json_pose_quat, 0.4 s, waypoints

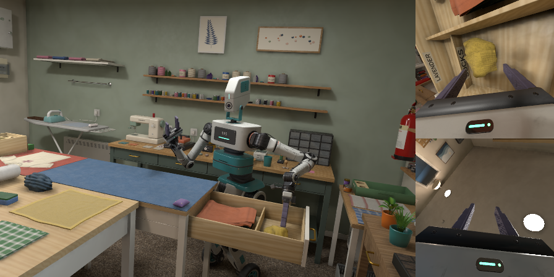R 504 -107 500, 49 57 66, -85 12 52, 60. L 265 597 49, 43 25 -87, -76 -42 -50, 109. Base. Camera 1539 1365 724, -66 -73 -17, -75 66 8
{"right": {"position": [0.504, -0.107, 0.500], "rotation": [0.627, -0.019, 0.409, 0.663], "gripper": 0.060}, "left": {"position": [0.265, 0.597, 0.049], "rotation": [0.224, -0.834, 0.487, -0.130], "gripper": 0.109}, "base": [0.000, 0.000, 0.000]}

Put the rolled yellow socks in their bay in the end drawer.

{"right": {"rotation": [0.626, -0.019, 0.409, 0.664]}, "left": {"position": [0.266, 0.593, 0.094], "rotation": [0.174, -0.886, 0.420, -0.088]}}
